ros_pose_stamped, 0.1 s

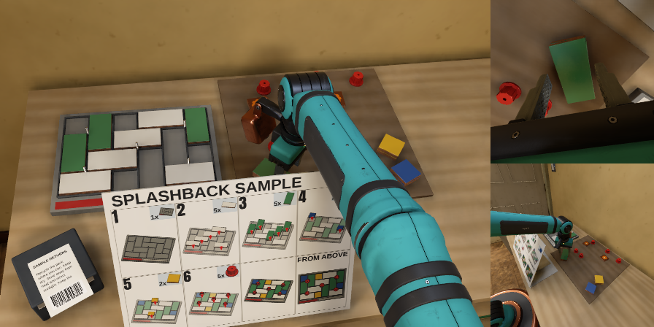R 619 -90 69, 0 1 -100, -58 82 0, 57. Base. Camera 111 231 884, 54 -24 -81, -32 -95 6
pose: {position: {x: 0.6186, y: -0.0903, z: 0.0694}, orientation: {x: -0.304, y: 0.953, z: 0.002, w: 0.001}}
gripper: {position: 0.0574}
base: {forward: 0.0000, left: 0.0000, turn_left: 0.000}

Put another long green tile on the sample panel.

pose: {position: {x: 0.6189, y: -0.0898, z: 0.0602}, orientation: {x: -0.304, y: 0.953, z: 0.002, w: 0.000}}
base: {forward: 0.0000, left: -0.0001, turn_left: 0.000}
